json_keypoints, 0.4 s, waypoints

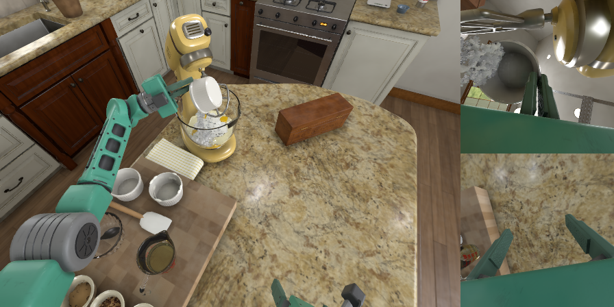R 343 -96 1085, 38 16 -91, 3 -99 -16, 104. L 698 360 1253, 64 -71 29, 10 46 88, 6. Base. Camera 265 32 1641, 52 26 -82, 45 -89 0
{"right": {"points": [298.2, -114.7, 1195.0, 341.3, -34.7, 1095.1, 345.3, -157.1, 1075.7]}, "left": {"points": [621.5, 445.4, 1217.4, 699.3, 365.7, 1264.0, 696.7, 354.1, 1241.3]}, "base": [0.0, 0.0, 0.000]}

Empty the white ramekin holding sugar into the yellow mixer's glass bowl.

{"right": {"points": [298.6, -114.7, 1195.2, 341.7, -34.6, 1095.3, 345.7, -157.0, 1075.9]}, "left": {"points": [618.7, 451.1, 1202.0, 693.4, 377.8, 1261.6, 692.3, 366.2, 1245.3]}}
